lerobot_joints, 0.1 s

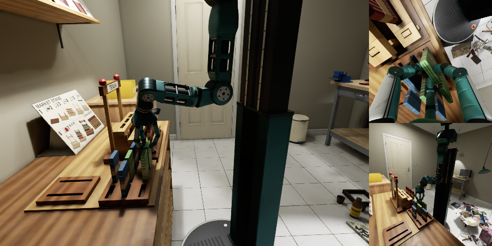R joints -2 -5 109 -38 -92 -109, 362 -58 124, -1 1 -100, -27 96 1, 26, tips 0 -24 153, 13 8 151, -21 12 153. Torso joints 837. Base. Camera 418 712 472, -25 -91 -32, -96 28 -3
{"j1.pos": -1.8, "j2.pos": -5.3, "j3.pos": 108.9, "j4.pos": -38.2, "j5.pos": -92.4, "j6.pos": -109.5, "grip.pos": 17, "thumb_x.pos": 0.0, "thumb_y.pos": -23.6, "thumb_z.pos": 153.2, "index_x.pos": 13.2, "index_y.pos": 7.6, "index_z.pos": 151.3, "middle_x.pos": -21.1, "middle_y.pos": 12.2, "middle_z.pos": 152.6, "t1.pos": 836.9, "forward.pos": 0.0, "left.pos": 0.0, "turn_left.pos": 0.0}

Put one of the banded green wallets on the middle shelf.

{"j1.pos": -1.8, "j2.pos": -5.3, "j3.pos": 108.9, "j4.pos": -38.1, "j5.pos": -92.3, "j6.pos": -109.5, "grip.pos": 7, "thumb_x.pos": 0.0, "thumb_y.pos": -19.2, "thumb_z.pos": 151.3, "index_x.pos": 2.7, "index_y.pos": 1.9, "index_z.pos": 146.1, "middle_x.pos": -13.5, "middle_y.pos": 7.4, "middle_z.pos": 148.8, "t1.pos": 836.8, "forward.pos": 0.0, "left.pos": 0.0, "turn_left.pos": 0.0}
